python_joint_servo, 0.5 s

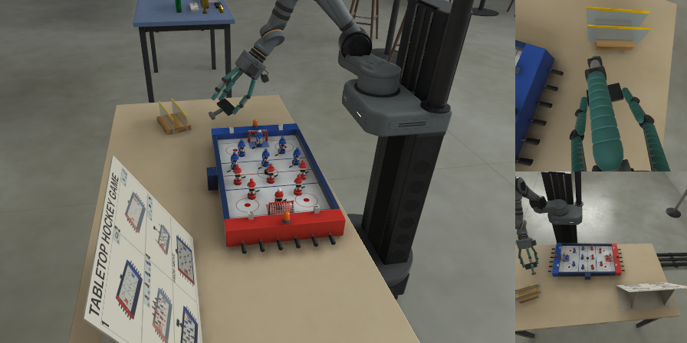R joints 77 -64 31 128 -40 -25 -17, 568 -175 85, 62 14 -77, 70 -53 47, 93. Torso joints 709. Base. Camera 703 1269 739, -15 -82 -55, -98 17 1
arm.servo_j([1.335, -1.117, 0.533, 2.234, -0.700, -0.440, -0.292])
arm.gripper.move(0.093)
torso.move(0.709)
base.move(0.000, 0.000, 0.000)

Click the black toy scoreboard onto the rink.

arm.servo_j([0.955, -0.916, 0.333, 2.303, -0.815, 0.154, -0.393])
arm.gripper.move(0.085)
